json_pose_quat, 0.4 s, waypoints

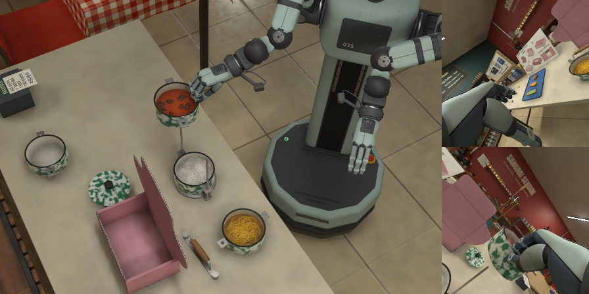R 516 -400 297, 32 -39 -86, 55 -66 50, 0, tips 14 37 103, 18 48 105, 4 45 105, -10 48 101. L 563 40 252, 37 0 -93, -93 1 -37, 81, tips 13 10 103, 18 -89 104, 3 -89 105, -11 -90 102. Base. Camera 1514 -81 1574, -55 -14 -82, -27 96 2
{"right": {"position": [0.516, -0.400, 0.297], "rotation": [0.245, 0.908, 0.329, 0.088], "gripper": 0.000, "thumb": [0.014, 0.037, 0.103], "index": [0.018, 0.048, 0.105], "middle": [0.004, 0.045, 0.105], "ring": [-0.010, 0.048, 0.101]}, "left": {"position": [0.563, 0.040, 0.252], "rotation": [0.135, -0.692, 0.697, -0.131], "gripper": 0.081, "thumb": [0.013, 0.010, 0.103], "index": [0.018, -0.089, 0.104], "middle": [0.003, -0.089, 0.105], "ring": [-0.011, -0.090, 0.102]}, "base": [0.000, 0.000, 0.000]}

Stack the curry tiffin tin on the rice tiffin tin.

{"right": {"position": [0.551, -0.344, 0.280], "rotation": [0.234, 0.859, 0.439, 0.118], "thumb": [0.017, 0.076, 0.074], "index": [0.016, 0.017, 0.087], "middle": [0.004, 0.031, 0.095], "ring": [-0.010, 0.043, 0.099]}}
